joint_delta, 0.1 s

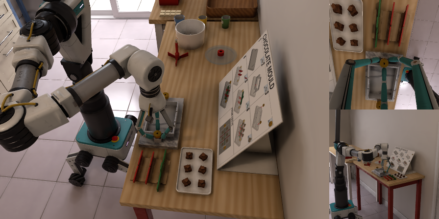R joints 94 73 -83 129 93 -95 -106, 473 -324 59, 0 0 -100, -95 30 0, 33, tips 0 -23 199, 20 11 199, -20 12 200. Torso joints 277. Base. Camera 723 -892 847, -24 63 -74, 96 26 -8

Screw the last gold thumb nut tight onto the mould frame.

R494500507501500497172500t500500500i500500500m500500500 B500500500
